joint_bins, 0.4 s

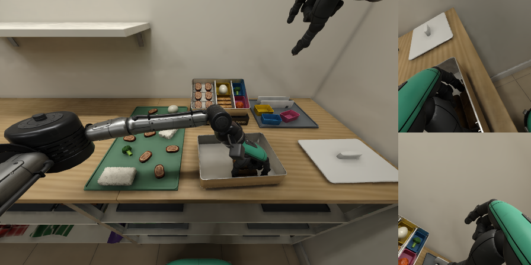R joints 96 63 -47 125 51 -83 52, 528 -218 364, 58 0 -81, 81 -1 58, 48, tips 15 4 125, 15 90 125, 6 43 74, -10 40 66, -22 39 59. L joints 89 16 -88 98 96 -55 -5, 365 -155 23, -21 -2 -98, -6 100 0, 48, tips 15 -4 124, 15 -90 125, 6 -44 72, -10 -41 64, -21 -39 58. Torso joints 224. Base. Head 0 34. Camera 154 -1 400, 74 0 -67, -1 -100 0

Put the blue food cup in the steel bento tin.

128 128 128 128 128 128 128 149 128 123 128 131 134 128 127 132 146 128 128 128 128 128 128 128 128 128 128 128 128 128 129 128 128 128 128 128 128 128 128 129 128 128 129 128 128 128 128 128 128 128 128 128
